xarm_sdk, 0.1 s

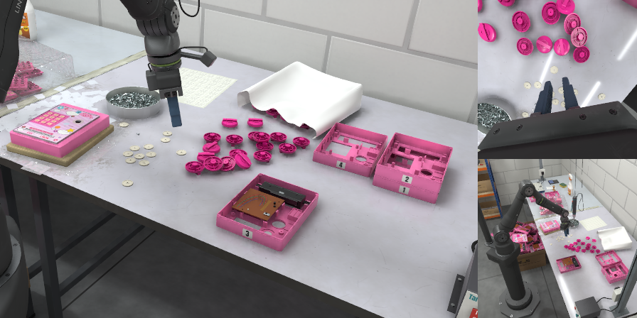R 401 411 845, 17 -3 -98, -12 -99 1, 22. Camera 199 -626 1364, 28 82 -50, 96 -28 8
arm.set_servo_cartesian([400.9, 410.6, 844.6, 179.4, -10.0, -6.6])
arm.set_gripper_position(167)

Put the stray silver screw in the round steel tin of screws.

arm.set_servo_cartesian([367.5, 464.0, 842.7, 179.8, -12.0, -18.8])
